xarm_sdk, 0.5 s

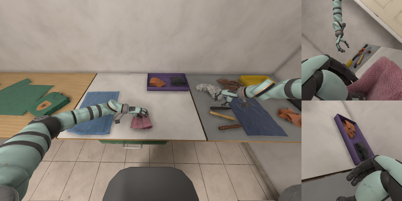R 498 -415 977, 3 1 -100, 86 51 3, 32, tips 13 17 104, 17 61 105, 3 62 105. L 461 41 879, 1 -58 -82, -2 82 -58, 17, tips 13 -22 105, 18 -52 105, 3 -51 106. Base. Head 0 45. Camera 106 -1 1437, 66 0 -75, 0 -100 0
right.set_servo_cartesian([498.2, -415.2, 976.9, 178.1, 0.2, 120.9])
right.set_gripper_position(336)
right.move_thumb(12.9, 17.1, 104.1)
right.move_index(17.4, 61.5, 105.0)
right.move_middle(3.4, 61.6, 105.2)
left.set_servo_cartesian([460.9, 41.5, 878.6, -144.8, -0.2, -179.0])
left.set_gripper_position(181)
left.move_thumb(13.0, -21.7, 104.9)
left.move_index(17.6, -51.7, 105.1)
left.move_middle(3.5, -51.3, 105.8)
base.move(0.0, 0.0, 0.0)
head.move(-0.1, 45.1)

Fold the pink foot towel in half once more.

right.set_servo_cartesian([498.3, -415.1, 976.9, 178.1, 0.1, 120.9])
right.set_gripper_position(337)
right.move_thumb(12.8, 17.2, 104.1)
right.move_index(17.3, 62.3, 105.1)
right.move_middle(3.7, 61.7, 105.4)
left.set_servo_cartesian([460.8, 59.0, 867.6, -153.8, -0.1, -178.9])
left.set_gripper_position(137)
left.move_thumb(12.6, -25.1, 103.7)
left.move_index(17.6, -51.2, 105.5)
left.move_middle(3.6, -50.2, 104.9)
base.move(0.1, 0.1, 0.0)
